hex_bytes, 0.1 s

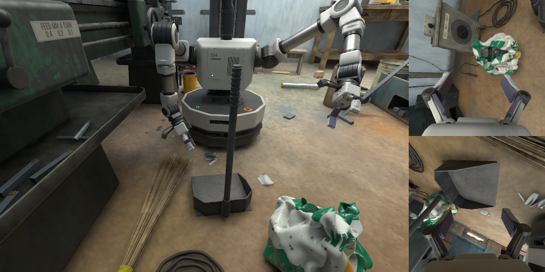R -54 551 799, 49 79 -37, 1 43 90, 96. L 458 293 593, -40 50 -77, -9 81 58, 96. Camera 733, 0 52 86, 100 0 0

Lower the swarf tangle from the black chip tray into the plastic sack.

done
